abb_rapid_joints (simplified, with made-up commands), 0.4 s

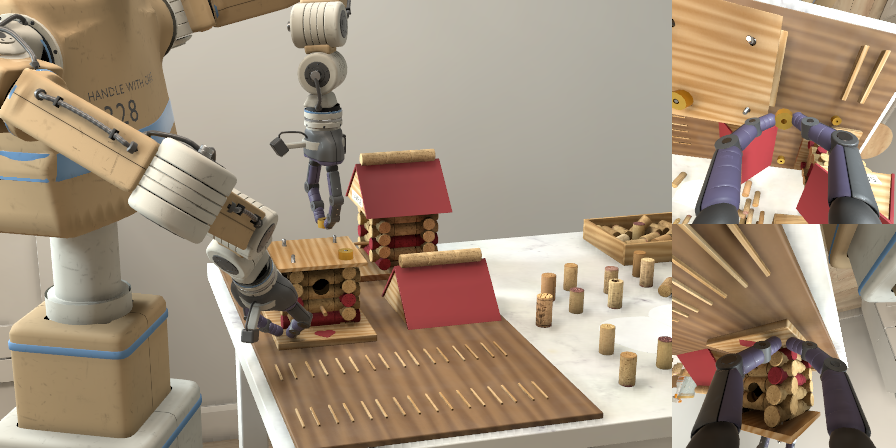R joints 71 19 -114 105 -21 -19 -18, 292 34 36, 6 65 -76, -100 9 0, 5, tips 0 -11 146, 0 10 146. L joints 110 33 -115 127 -69 4 130, 310 230 152, 0 0 -100, -62 78 0, 15, tips 0 16 145, 0 -16 146. Torso joints 494. Base. Camera 706 -1444 658, -21 93 -29, 98 22 -1
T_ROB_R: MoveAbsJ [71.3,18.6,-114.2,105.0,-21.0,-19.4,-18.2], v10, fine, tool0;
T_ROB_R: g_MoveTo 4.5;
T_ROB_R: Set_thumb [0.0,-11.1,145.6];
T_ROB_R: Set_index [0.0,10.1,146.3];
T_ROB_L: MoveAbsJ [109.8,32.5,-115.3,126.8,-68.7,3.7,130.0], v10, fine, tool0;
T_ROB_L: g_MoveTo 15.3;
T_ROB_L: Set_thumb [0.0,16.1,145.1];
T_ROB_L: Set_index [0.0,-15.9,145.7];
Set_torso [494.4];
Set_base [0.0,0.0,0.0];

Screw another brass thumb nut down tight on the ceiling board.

T_ROB_R: MoveAbsJ [70.9,18.3,-114.4,104.2,-21.3,-19.1,-18.2], v20, fine, tool0;
T_ROB_R: g_MoveTo 0.0;
T_ROB_R: Set_thumb [0.0,-4.7,143.1];
T_ROB_R: Set_index [0.0,0.2,142.3];
T_ROB_L: MoveAbsJ [109.1,29.7,-113.2,122.3,-69.9,5.4,146.1], v60, fine, tool0;
T_ROB_L: g_MoveTo 0.3;
T_ROB_L: Set_thumb [0.0,-3.6,135.6];
T_ROB_L: Set_index [0.0,13.0,130.3];
Set_base [0.1,-0.1,0.0];
